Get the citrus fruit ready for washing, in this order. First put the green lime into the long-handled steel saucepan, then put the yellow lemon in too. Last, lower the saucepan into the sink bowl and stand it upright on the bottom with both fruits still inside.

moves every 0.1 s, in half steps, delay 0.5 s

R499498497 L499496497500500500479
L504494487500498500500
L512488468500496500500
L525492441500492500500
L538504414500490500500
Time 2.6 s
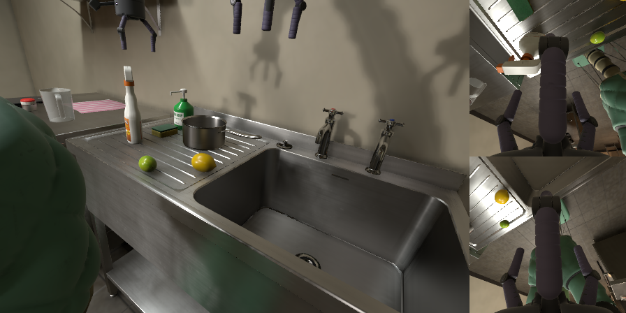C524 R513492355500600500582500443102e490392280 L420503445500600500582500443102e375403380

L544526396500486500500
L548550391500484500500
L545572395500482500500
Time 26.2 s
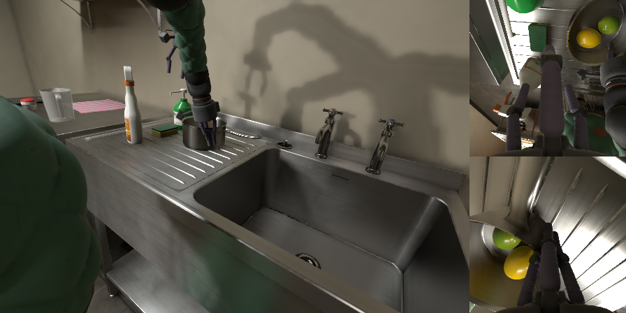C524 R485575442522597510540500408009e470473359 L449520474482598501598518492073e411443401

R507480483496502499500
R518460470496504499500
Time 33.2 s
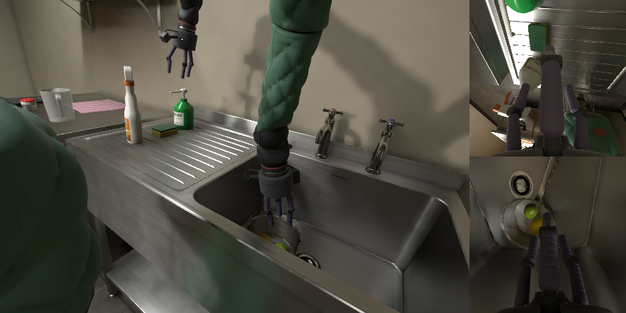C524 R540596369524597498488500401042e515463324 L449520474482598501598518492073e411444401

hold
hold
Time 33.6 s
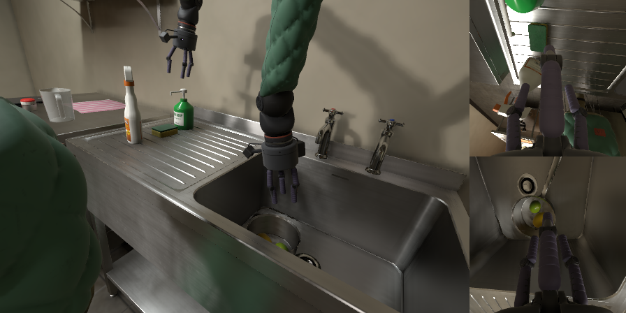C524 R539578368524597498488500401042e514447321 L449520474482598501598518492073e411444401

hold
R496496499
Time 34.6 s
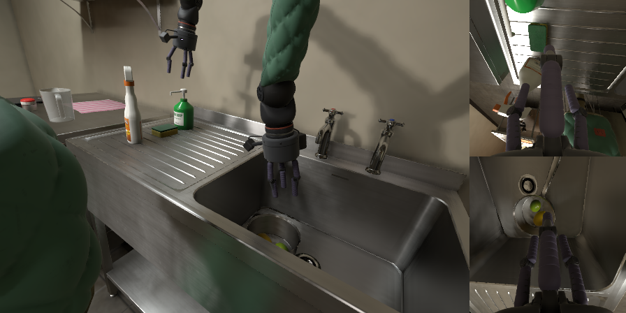C524 R539575369524597497488500401042e513444320 L449520474482598501598518492073e411444401

hold
hold
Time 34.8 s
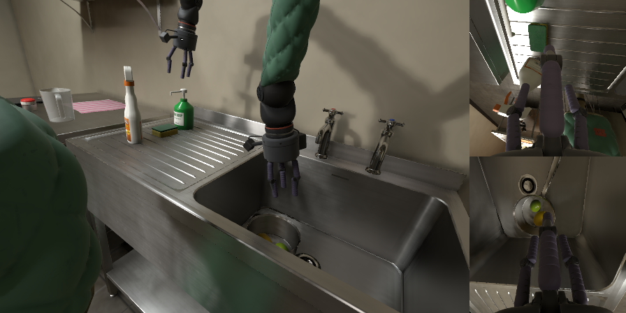C524 R539575369524597497488500401042e513444320 L449520474482598501598518492073e411444401

hold
hold
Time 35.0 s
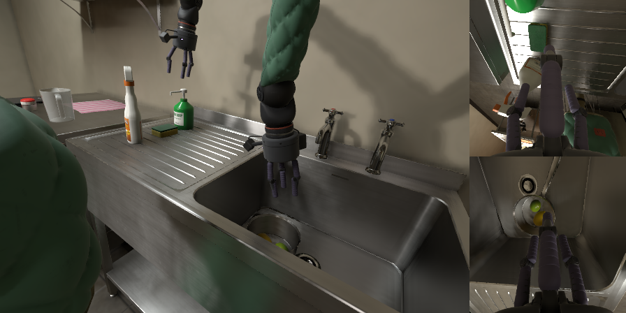C524 R539575369524597497488500401042e513444320 L449520474482598501598518492073e411444401

hold
hold
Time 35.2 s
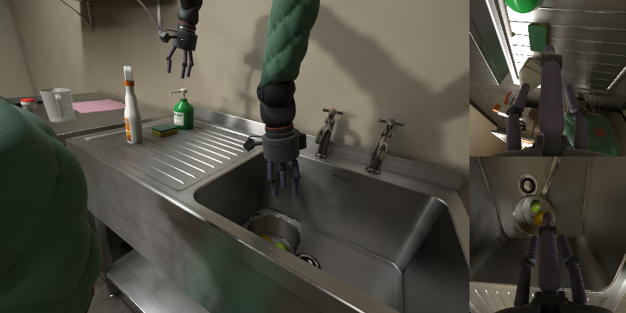C524 R539575369524597497488500401042e513444320 L449520474482598501598518492073e411444401

done
